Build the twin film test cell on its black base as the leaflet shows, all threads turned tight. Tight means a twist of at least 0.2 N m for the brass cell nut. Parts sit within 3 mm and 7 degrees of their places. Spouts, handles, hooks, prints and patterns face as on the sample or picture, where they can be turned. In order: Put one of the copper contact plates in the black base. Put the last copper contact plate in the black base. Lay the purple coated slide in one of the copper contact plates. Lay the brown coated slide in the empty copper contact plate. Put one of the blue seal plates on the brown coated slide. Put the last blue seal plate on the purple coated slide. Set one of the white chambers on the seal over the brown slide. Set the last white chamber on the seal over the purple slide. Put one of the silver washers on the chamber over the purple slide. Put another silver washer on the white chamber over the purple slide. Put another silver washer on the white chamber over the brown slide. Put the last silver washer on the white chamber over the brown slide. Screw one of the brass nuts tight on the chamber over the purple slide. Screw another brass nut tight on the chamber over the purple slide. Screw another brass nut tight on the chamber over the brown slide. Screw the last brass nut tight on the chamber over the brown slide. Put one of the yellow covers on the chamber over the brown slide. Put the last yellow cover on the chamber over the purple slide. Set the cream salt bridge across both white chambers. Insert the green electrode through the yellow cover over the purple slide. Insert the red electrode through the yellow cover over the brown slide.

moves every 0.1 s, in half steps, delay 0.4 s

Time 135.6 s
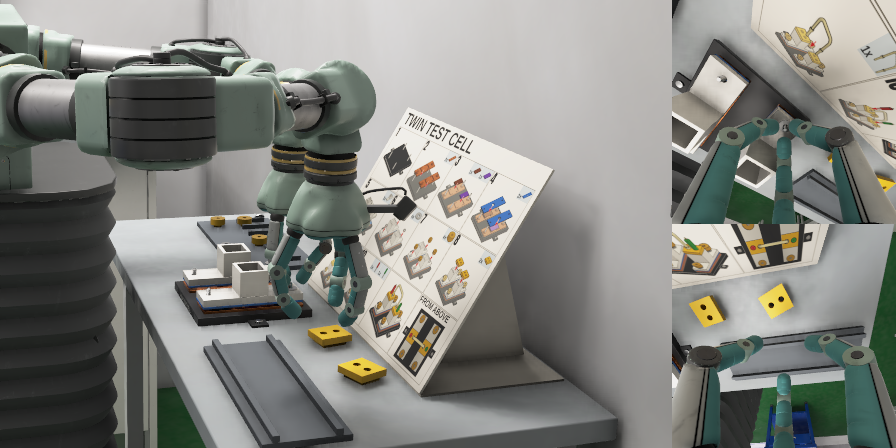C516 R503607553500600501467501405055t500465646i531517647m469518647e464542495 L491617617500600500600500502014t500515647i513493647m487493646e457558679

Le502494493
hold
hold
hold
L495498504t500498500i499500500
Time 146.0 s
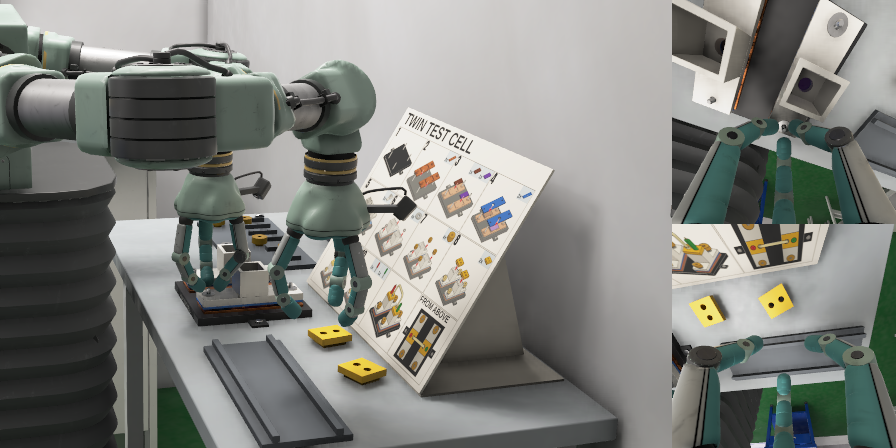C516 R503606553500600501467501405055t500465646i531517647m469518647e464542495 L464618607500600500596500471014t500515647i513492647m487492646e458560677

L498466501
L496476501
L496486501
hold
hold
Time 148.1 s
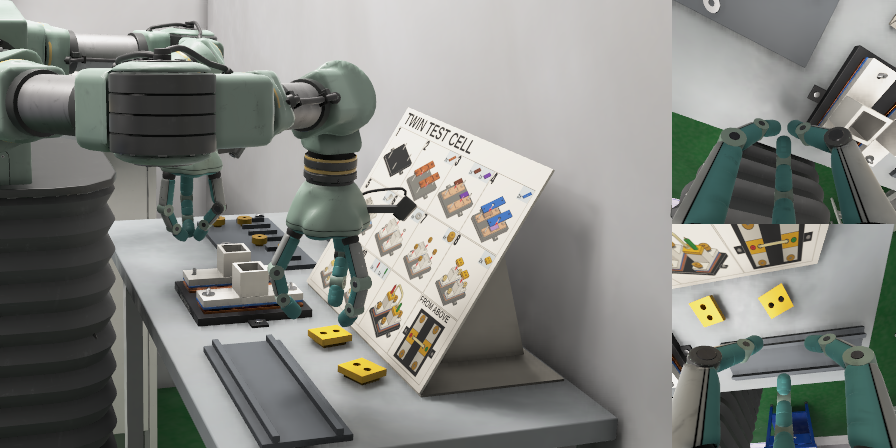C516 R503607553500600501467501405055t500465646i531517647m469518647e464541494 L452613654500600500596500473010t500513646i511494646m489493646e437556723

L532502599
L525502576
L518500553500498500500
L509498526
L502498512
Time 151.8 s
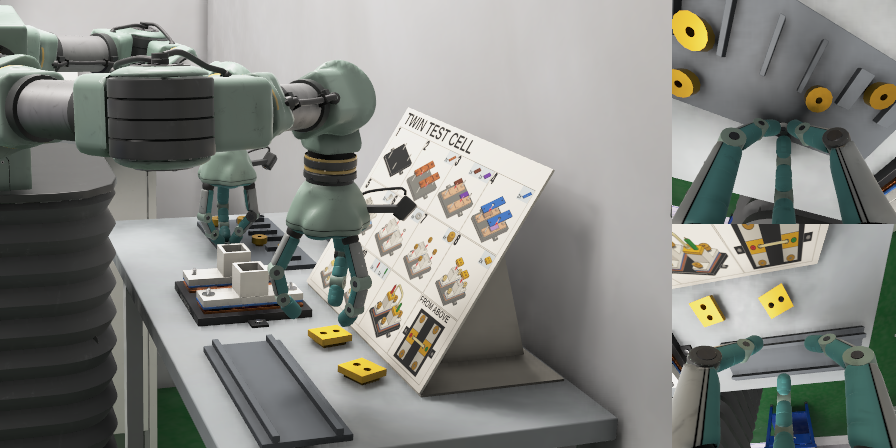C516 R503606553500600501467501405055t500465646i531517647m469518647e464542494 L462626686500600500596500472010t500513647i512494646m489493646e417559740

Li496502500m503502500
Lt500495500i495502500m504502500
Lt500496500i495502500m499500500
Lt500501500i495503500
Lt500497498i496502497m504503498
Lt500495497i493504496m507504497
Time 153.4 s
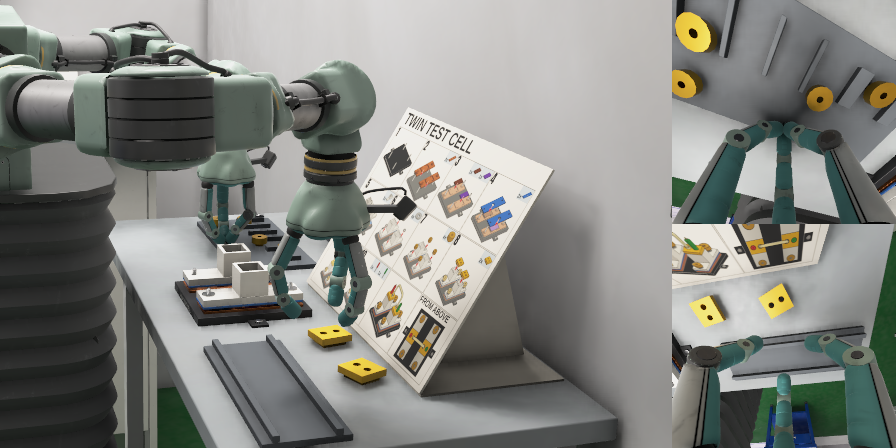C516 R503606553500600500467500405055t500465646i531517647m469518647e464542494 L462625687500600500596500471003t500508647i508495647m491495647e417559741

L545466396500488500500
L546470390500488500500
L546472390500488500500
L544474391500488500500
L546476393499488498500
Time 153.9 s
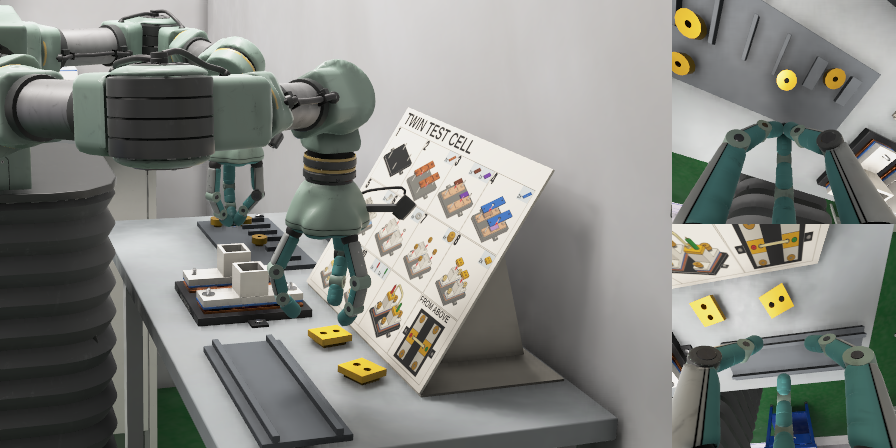C516 R503606553500600500467500405055t500465646i531517647m469518647e464542494 L467614676500600500597500476003t500508647i508495647m491495647e426553734

L542486398499488498500
L537500411499488498500
L523516441
L511528472
L500522494
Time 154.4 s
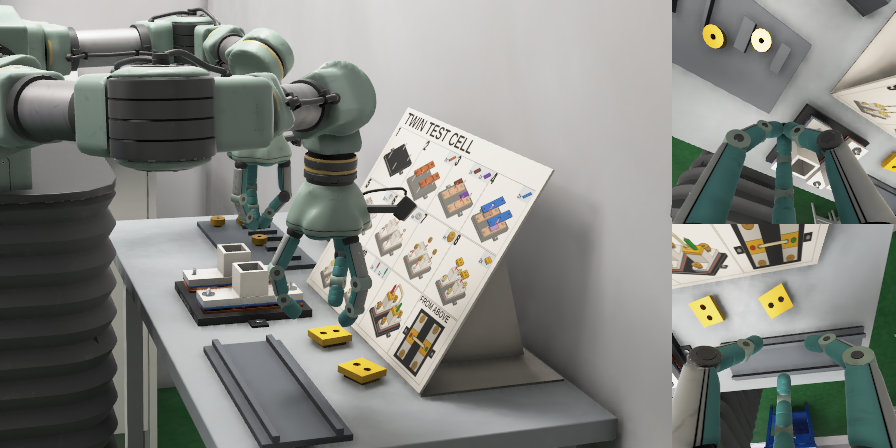C516 R503607553500600500467500405055t500465646i531517647m469518647e464542494 L478608650500600500599500485003t500508647i508495647m491495647e445550712

hold
hold
L498498501
hold
hold
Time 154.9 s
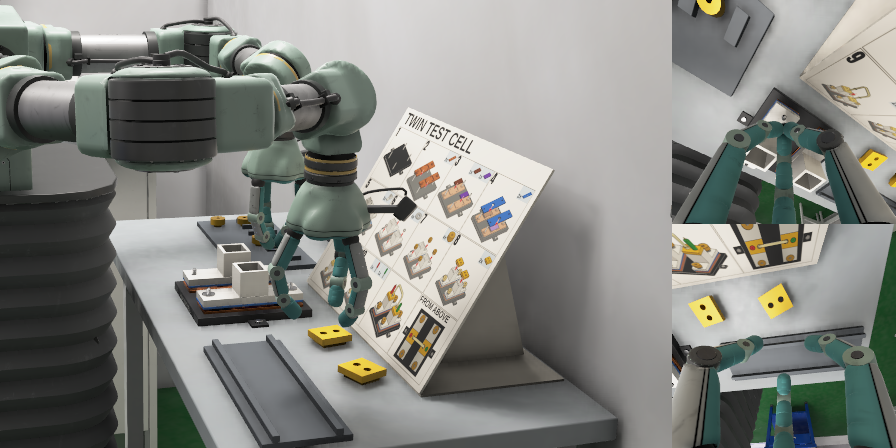C516 R503606553500600500467500405055t500465646i531517647m469518647e464542495 L484612638500600500600500491003t500508647i508495647m491495647e451553700

L497502503
L497508503500498500500
L497510503
L497512500
L497512500
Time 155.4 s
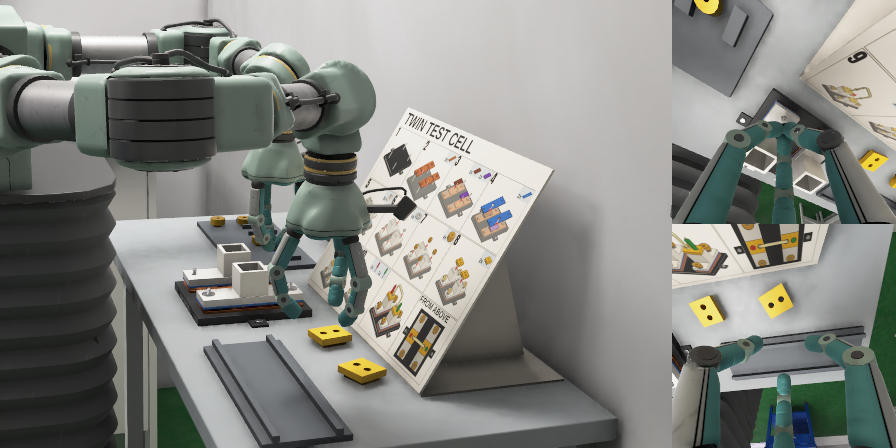C516 R503606553500600501467501405055t500465646i531517647m469518647e464542494 L484612638500600500600500490003t500508647i508495647m491495647e451553700

L497512500501500502500
L497510503
L497508503
L497508503
L498508501
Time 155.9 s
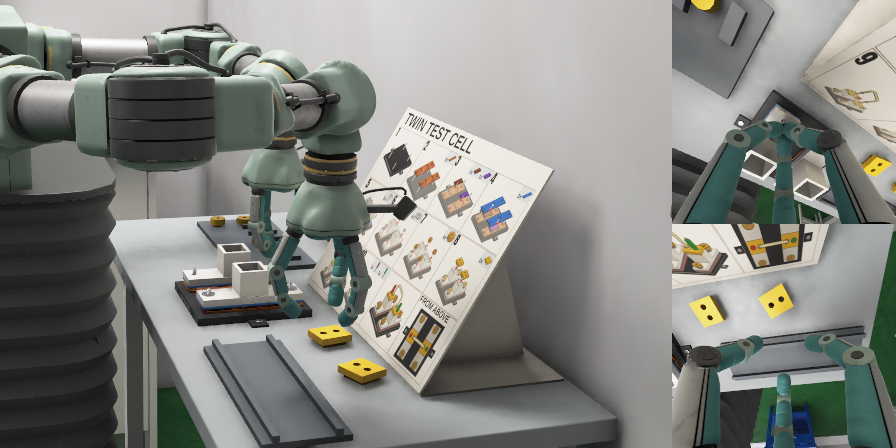C516 R503606553500600501467501405055t500465646i531517647m469518647e464542494 L484615638500600500600500491003t500508647i508495647m491495647e451555700

L498506501
hold
hold
hold
Lt500496498i495504497
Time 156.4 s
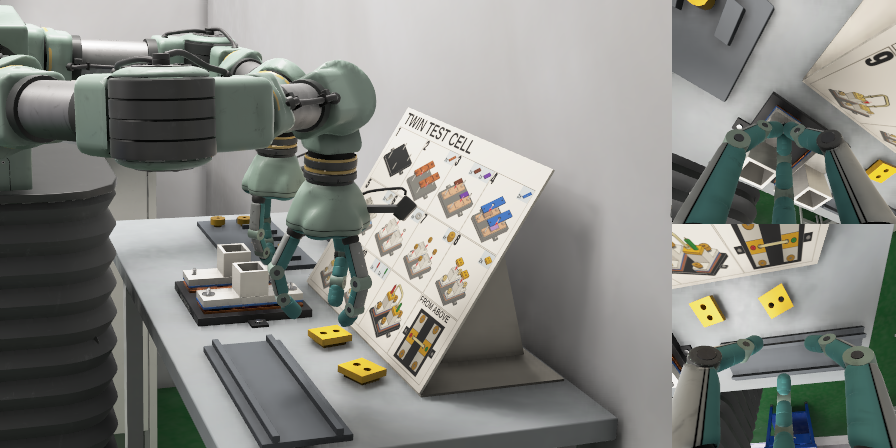C516 R503606553500600501467501405055t500465646i531517647m469518647e464542494 L484618638499600500600501491003t500508647i508495647m491495647e451557700

Lt500500499i498501499m503501498
Lt500505500i503499500m498499499
Lt500507500i505498500m496498499
Lt500507500i506497500m496497500
Li504498500m497498500
hold
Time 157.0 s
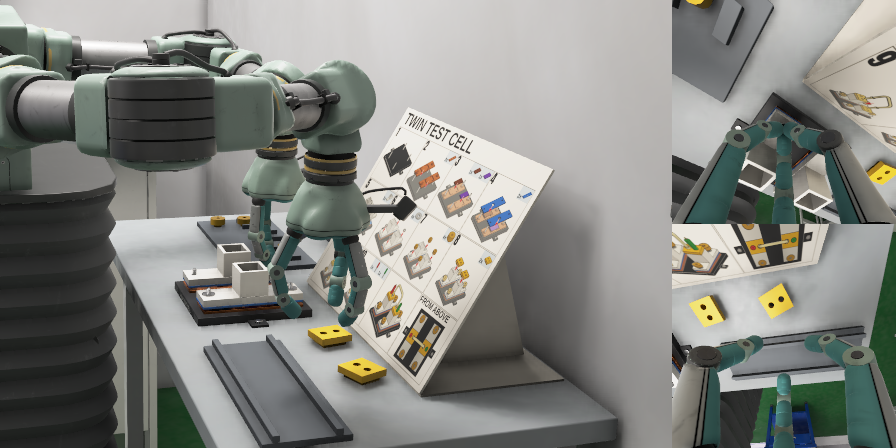C516 R503606553500600501467501405055t500465646i531517647m469518647e464542494 L484618638499600500600501491003t500508646i508495647m491495647e451557700

hold
L496494501
L497488500
L497480500
L497470500
L496466501
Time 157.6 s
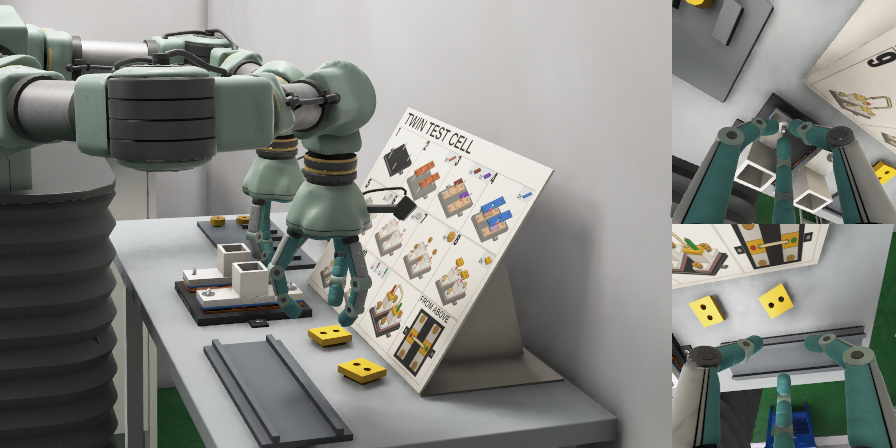C516 R503606553500600501467501405055t500465646i531517647m469518647e464542494 L484618638500600500600501491015t500515646i513492646m487492646e451557700

L497466503
L497474503
hold
hold
hold
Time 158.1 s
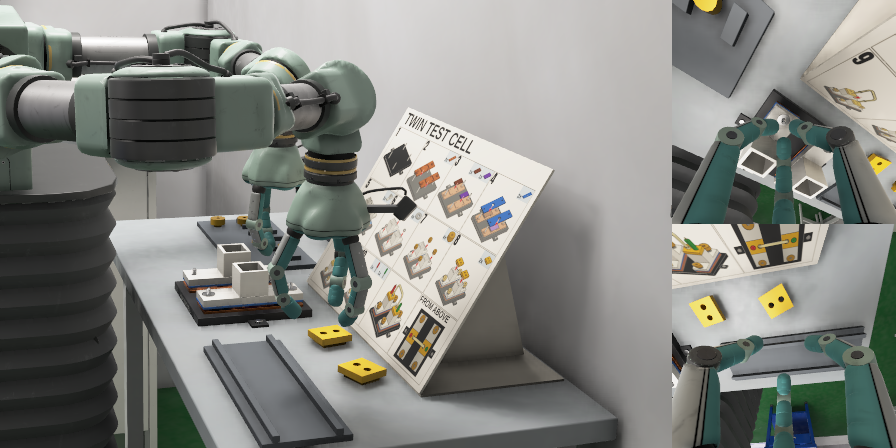C516 R503606553500600501467501405055t500465646i531517647m469518647e464542494 L484613638500600500600500491015t500515646i513492646m487492646e451554700

L494498518500494500500t500498500i498501500m502501500e496510511
L492500541502488499500t500496499i495503498m505503498
L487500571499478498500t500498500i498501500m502501500
L487500595499470498500t500495498i493504497m506504497
L484502614500464500500t500501501i501499501m498499501
L482502621500462500500m498499501
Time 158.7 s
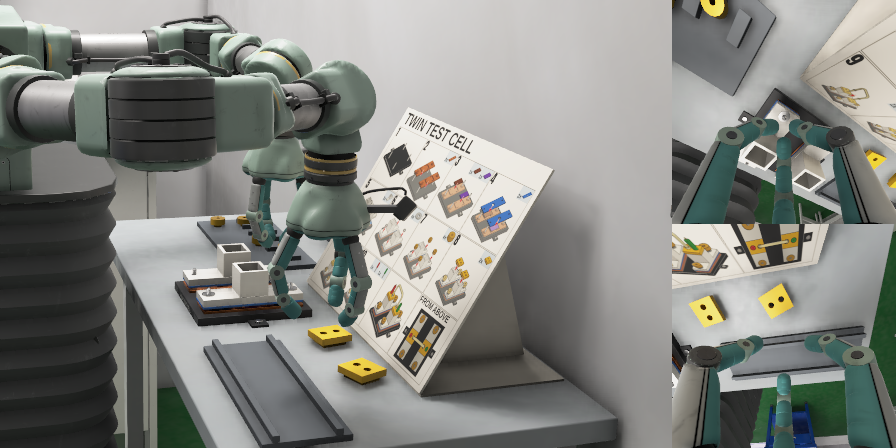C516 R503607553500600501467501405055t500465646i531517647m469518647e464542494 L484611638500600500600500492014t500515646i513492646m487492646e451552701

L481502623500462500500m497498502
L481502623500462500500
L481502623500460500500
L481502623500460500500
L481502623502460499500
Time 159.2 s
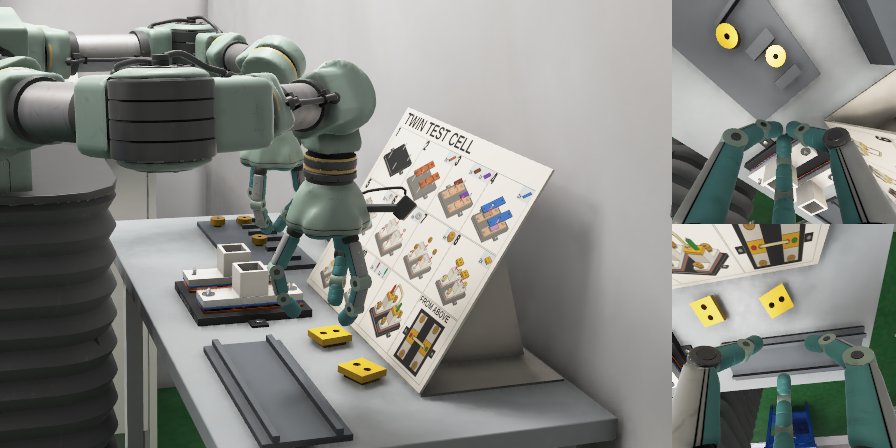C516 R503606553500600501468501405055t500465646i531517647m469518647e464542495 L481612660500600500599500516008t500512646i510494646m490494646e441554718

L481502623502462499500
L481502623500462500500
L483502622500462500500
L483502616501462502500
L484502608501466502500
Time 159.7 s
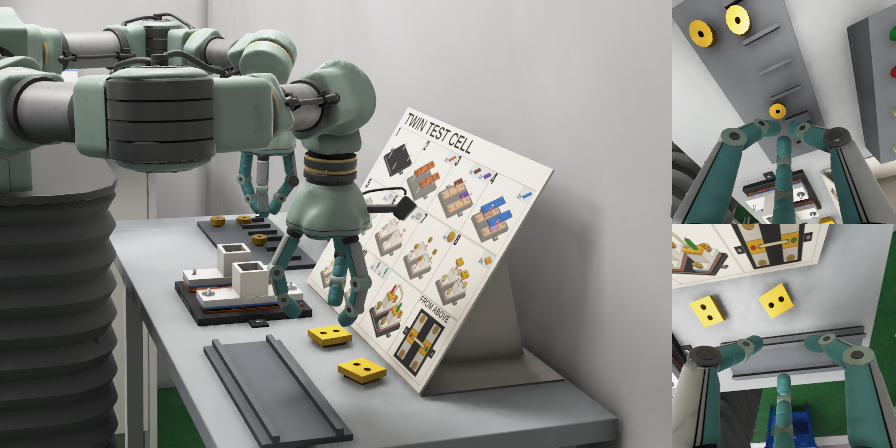C516 R503606553500600501467501405055t500465646i531517647m469518647e463542494 L478613689500600500589500546011t500513647i511493646m488493647e424555736

L486500585502474499500
L491498560502482499500
L495498531502490499500
hold
L498498501
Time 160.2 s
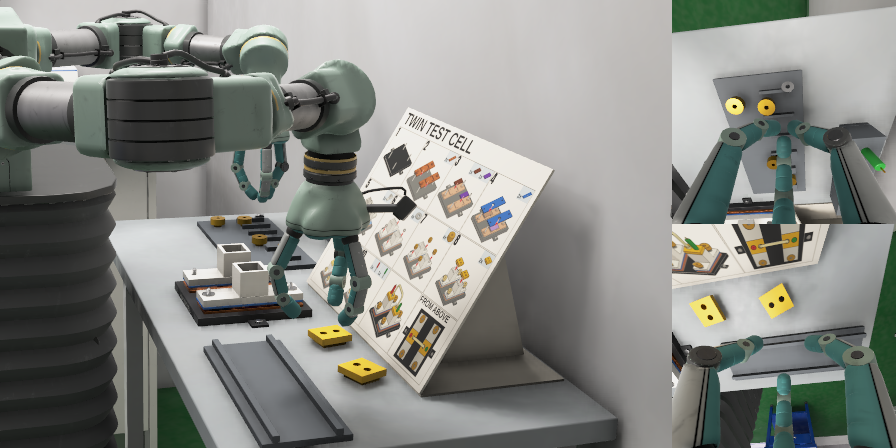C516 R503606553500600501467501405055t500465646i531517647m469518647e463542494 L474614717500600500571500571011t500513647i511493646m488493647e410555745

hold
L497498500500500500500
L497498500501500502500t500504500i504498500m497498500
L497502500508500504500t500510500i509495500m491495500
L498508501518500506500
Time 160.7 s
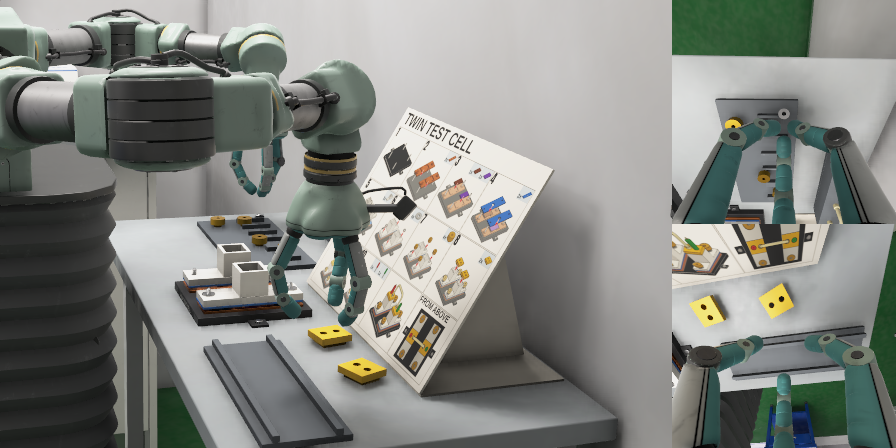C516 R503606553500600500467500405055t500465646i531517647m469518647e463542494 L473614725500600501564499577011t500513647i511493646m488493647e406555747

L497516503530500511500
L495522504537500513500
L497520503534502513500
L497514503526502509500
L497506503515500505500
L496502501
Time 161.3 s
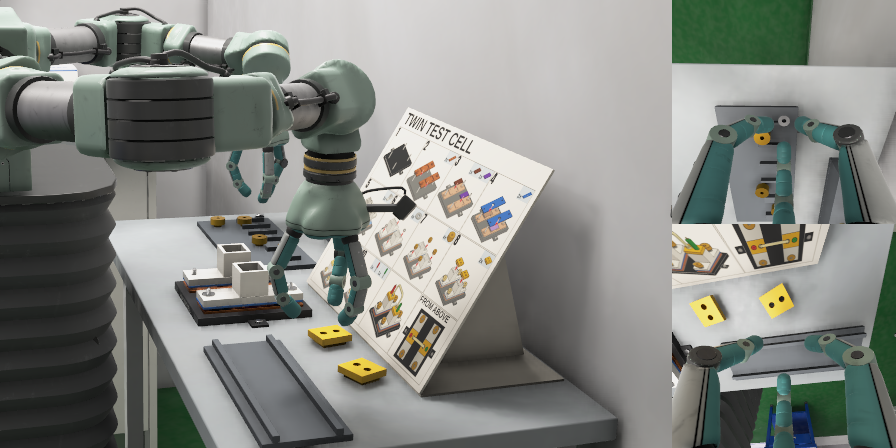C516 R503606553500600500467500405055t500465646i531517647m469518647e463542494 L473616726495599514565493576030t500523647i519489646m480489647e409554745

L497504500
L497510500
L497514500
L498512501
L497508505
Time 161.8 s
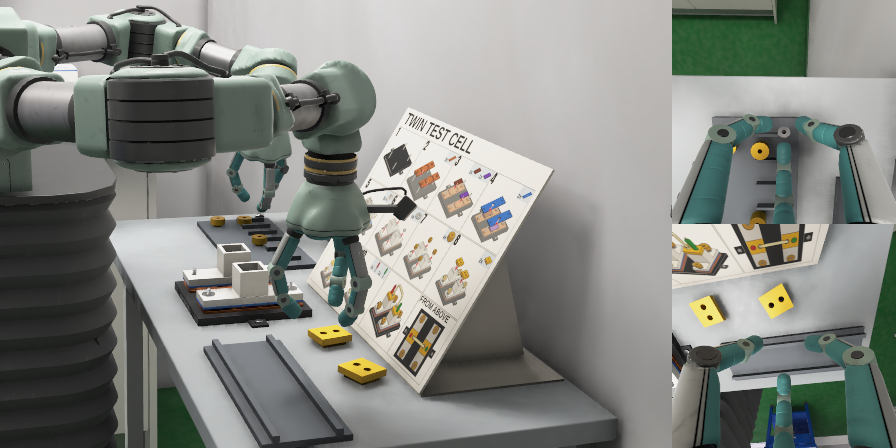C516 R503606553500600500467500405055t500465646i531517647m469518647e463542494 L473619726490595529565484574031t500523647i520488646m479488647e416552741

L493502511
L492500515
L492498515
L492500515
L493500514t500495500i497502500m504502500
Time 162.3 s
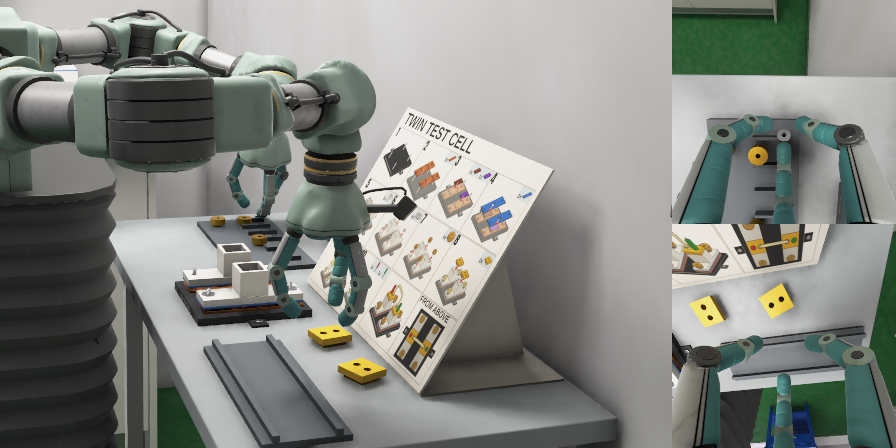C516 R503606553500600501467501405055t500465646i531517647m469518647e463542494 L473622727490595529566484574031t500523647i520488646m479488647e416554741

L495492510i491505500m509505500
L495480504t500494500i496502500m505503500
L499464498492500496500t500495500i495503500m505503500
L499458496481498493500t500499499i499501499m502501499
L500464494470498489500t500494497i491505496m509505496
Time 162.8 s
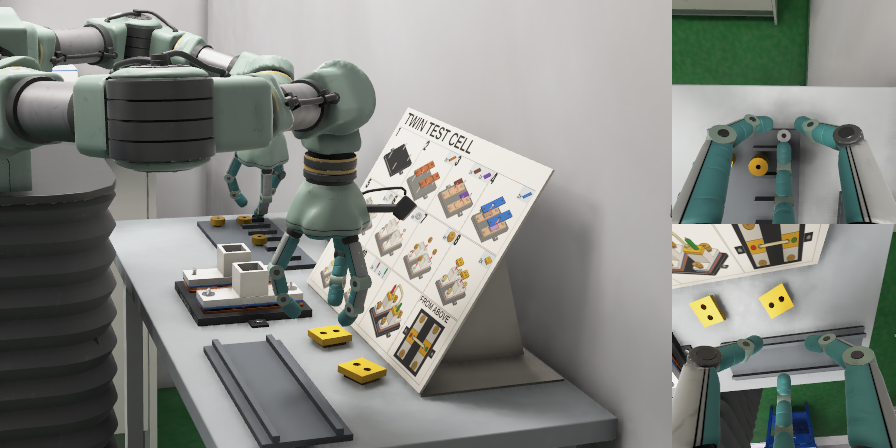C516 R503606553500600500467500405055t500465646i531517647m469518647e463542494 L471622730490595529565485574028t500521647i519489647m481489647e414554743

L499478493463496487500t500497500i498501500m502501500
L499488493466498487500t500494498i493504497m507504497
L500492494472498489500t500489495i487508492m513508492
L500494497484500493500t500502501i502499501m499499501
Lt500499500i498501499m503502499
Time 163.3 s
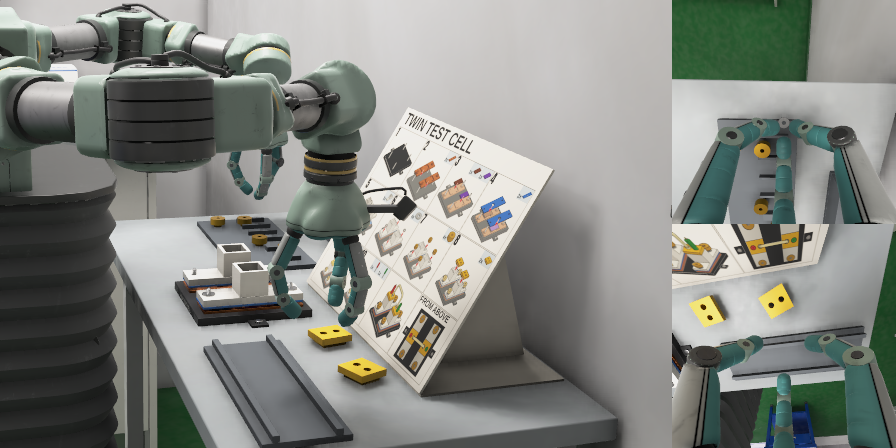C516 R503606553500600501467501405055t500465646i531517647m469518647e463542494 L472615729494599516564491576010t500514645i511494645m490494645e410552745

Lt500504503i505496504m495496503
hold
hold
L497498500500510500500
L497498500500522500500i501500500
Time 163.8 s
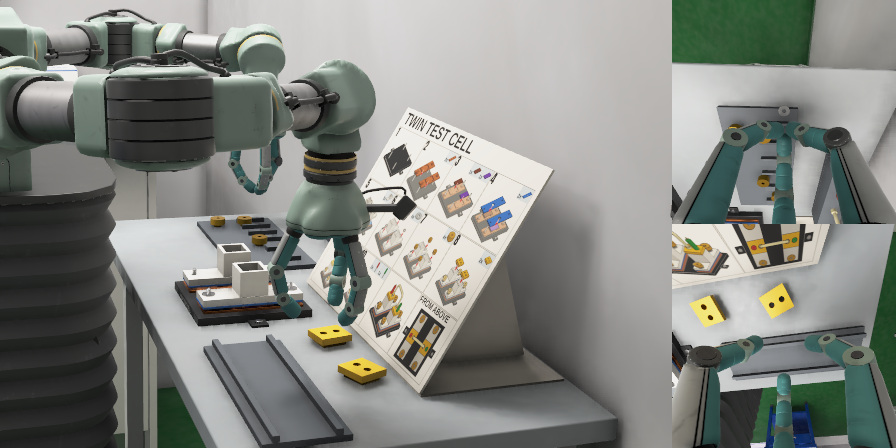C516 R503606553500600500467500405055t500465646i531517647m469518647e463542494 L472614728500600500563500577002t500511645i508496644m493496644e404555748

L497500500500542500500
L497500503500556500500
L497500503500568500500
L497500503500574500500
L496502501502578499500
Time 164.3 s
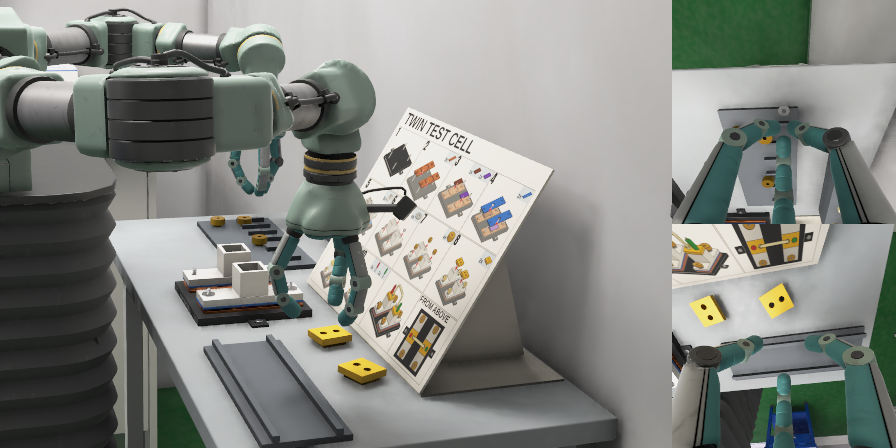C516 R503606553500600500467500405055t500465646i531517647m469518647e463542494 L472614728500600500570500571010t500513647i511493647m489493646e404555748

L497502503502580499500
L496504501500580500500
L498510501500574500500
L498530501500556500500
L497550500500534500500
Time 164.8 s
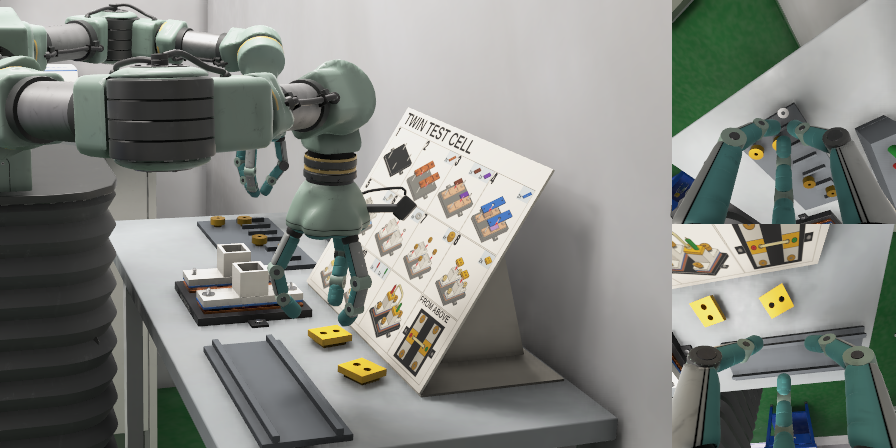C516 R503606553500600500467500405055t500465646i531517647m469518647e463542494 L472615728500600500597500522010t500513647i512494647m489493646e404553748

L497550500
L497534500
L498514501
hold
L497498500
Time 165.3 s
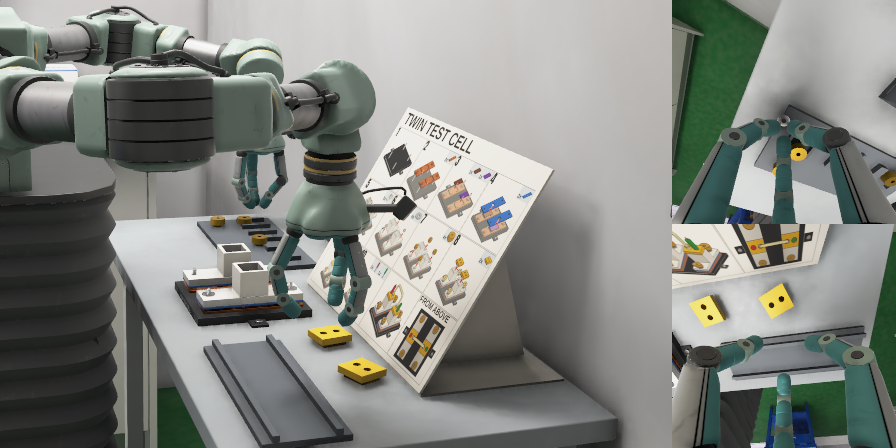C516 R503606553500600500467500405055t500465646i531517647m469518647e463542494 L472622729500600500597500477010t500513647i512494647m489493646e404554748

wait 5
L499496498
hold
hold
hold
hold
L497500500
L497504500
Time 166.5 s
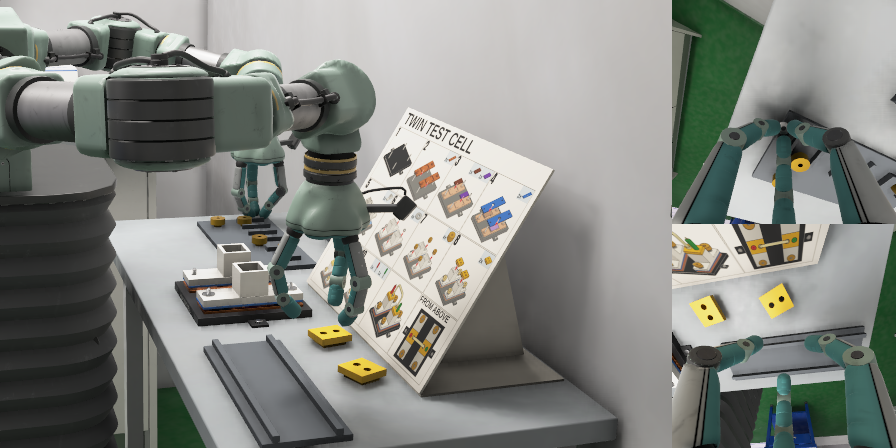C516 R503606553500600500467500405055t500465646i531517647m469518647e463542494 L472625728500600500597500476010t500513647i512494647m489493646e404556748

L497506500
L497498500
Lt500501500
hold
Lt500501500
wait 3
L498498501500502500500
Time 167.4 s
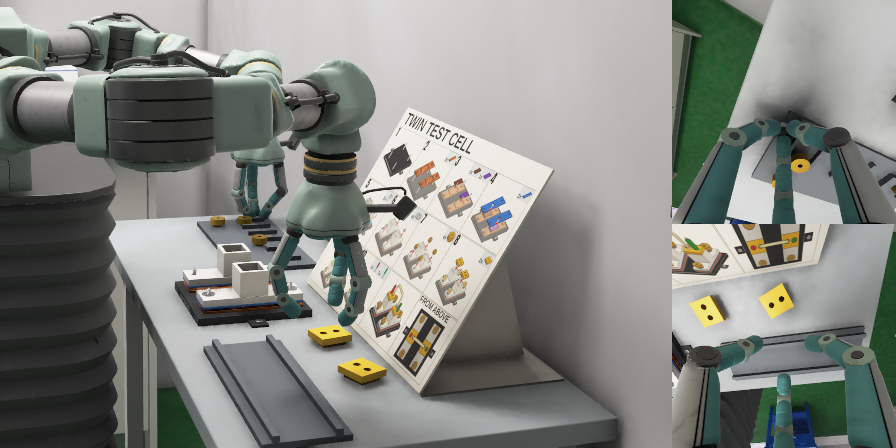C516 R503606553500600500467500405055t500465646i531517647m469518647e463542494 L472626728500600500597500476010t500513646i512494647m489493646e404556748

L500498503
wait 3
Lt500496500i495502500m503502500
hold
Lt500495500i495503500m504503500
Lt500495500i495503500m500501500
Lt500495500i499501499m500500499
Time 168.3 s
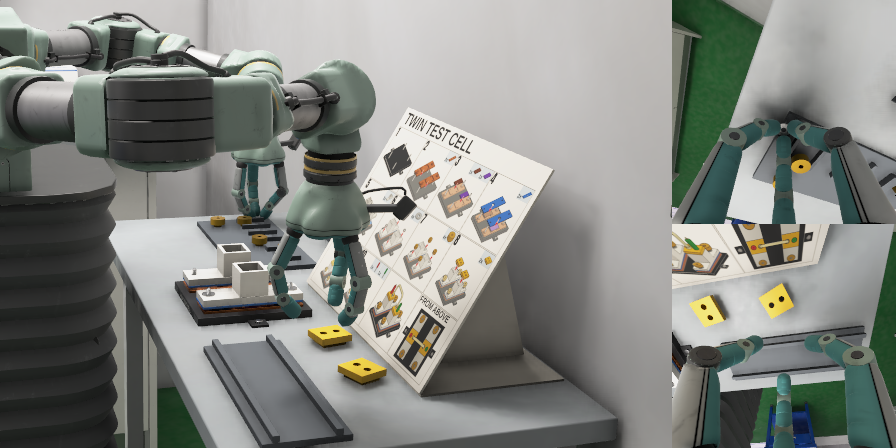C516 R503606553500600500467500405055t500465646i531517647m469518647e463542494 L472626729500600500597500476010t500513646i512494647m489493646e405556748

Lt500499500i497502499m503501499
Lt500497498i493504496m507504497
Lt500497497i493505496
hold
hold
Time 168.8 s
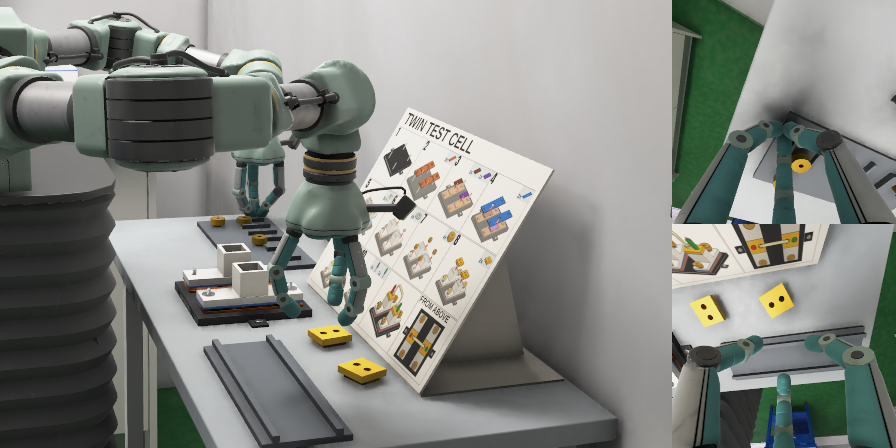C516 R503606553500600500467500405055t500465646i531517647m469518647e463542494 L472625729500600500597500476003t500507647i508495648m490494647e405556748

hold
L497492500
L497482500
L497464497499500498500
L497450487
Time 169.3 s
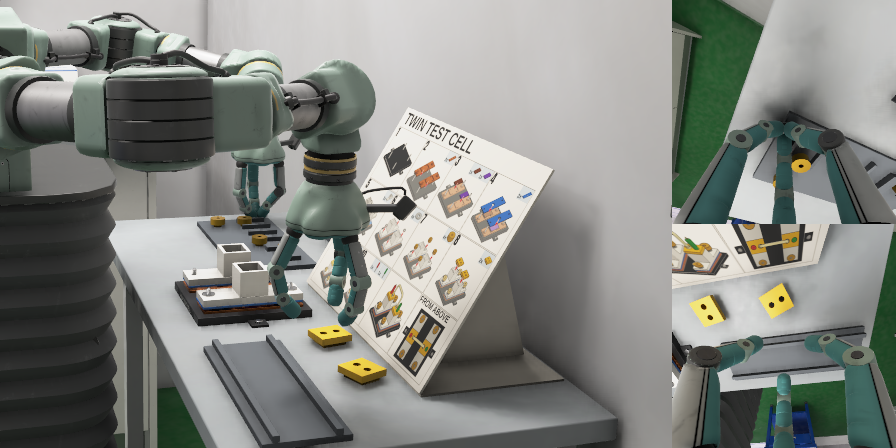C516 R503606553500600500467500405055t500465646i531517647m469518647e464542494 L472626729500600500597500476002t500508646i508496647m491495647e405556748

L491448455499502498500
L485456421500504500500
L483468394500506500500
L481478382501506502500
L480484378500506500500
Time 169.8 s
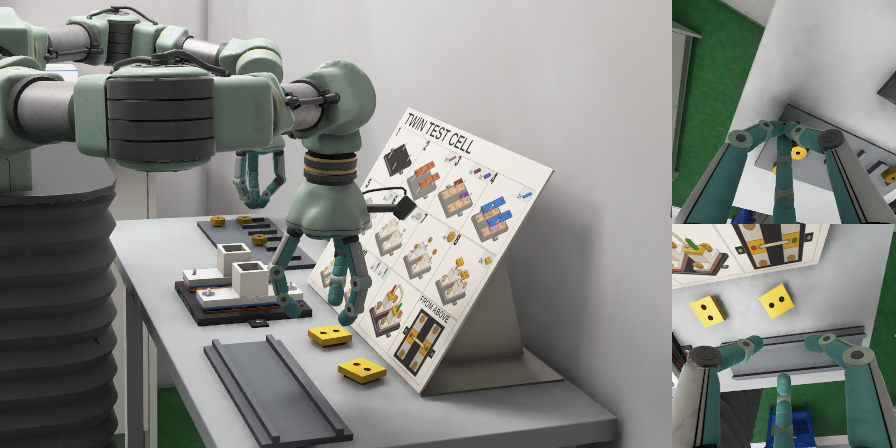C516 R503606553500600500467500405055t500465646i531517647m469518647e463542494 L472619727500600500597500476002t500508646i508496647m491495647e404554748

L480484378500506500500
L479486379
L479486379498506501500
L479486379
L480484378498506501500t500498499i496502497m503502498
